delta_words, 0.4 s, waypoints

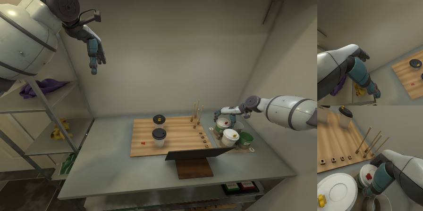R 471 638 666, 2 100 2, -67 0 74, 84, tips 22 5 154, 33 111 155, 9 109 155. L -277 186 576, 0 100 0, 12 0 -99, 119, tips 22 14 152, 30 -130 154, 6 -130 154. Base. Camera 748, 0 58 81, 100 0 0

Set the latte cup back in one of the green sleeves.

R down 1 tipaway 0 close 15t500508500i500494500m500497499 L right 0 B500500500
